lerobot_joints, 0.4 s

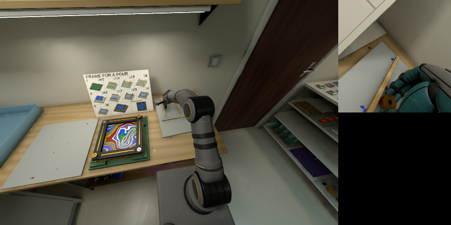R joints 0 45 12 82 -37 20 37, 637 82 21, 0 0 -100, 100 0 0, 18, tips 13 22 104, 20 53 105, 5 52 105. Torso joints 584. Base. Head -9 49. Camera 17 147 653, 65 -10 -75, -15 -99 0
{"j1.pos": 0.3, "j2.pos": 45.1, "j3.pos": 12.2, "j4.pos": 82.4, "j5.pos": -37.4, "j6.pos": 19.6, "j7.pos": 37.3, "grip.pos": 22, "thumb_x.pos": 12.8, "thumb_y.pos": 22.0, "thumb_z.pos": 104.3, "index_x.pos": 20.1, "index_y.pos": 52.7, "index_z.pos": 105.2, "middle_x.pos": 5.5, "middle_y.pos": 51.9, "middle_z.pos": 104.9, "t1.pos": 583.7, "forward.pos": 0.0, "left.pos": 0.0, "turn_left.pos": 0.0, "pan.pos": -8.6, "tilt.pos": 48.7}

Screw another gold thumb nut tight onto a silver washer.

{"j1.pos": 1.3, "j2.pos": 44.0, "j3.pos": 13.5, "j4.pos": 82.1, "j5.pos": -36.7, "j6.pos": 21.1, "j7.pos": 36.0, "grip.pos": 2, "thumb_x.pos": 13.8, "thumb_y.pos": 40.0, "thumb_z.pos": 99.3, "index_x.pos": 18.2, "index_y.pos": 43.8, "index_z.pos": 102.2, "middle_x.pos": 5.0, "middle_y.pos": 44.8, "middle_z.pos": 101.7, "t1.pos": 583.8, "forward.pos": 0.1, "left.pos": -0.1, "turn_left.pos": 0.0, "pan.pos": -8.5, "tilt.pos": 48.6}
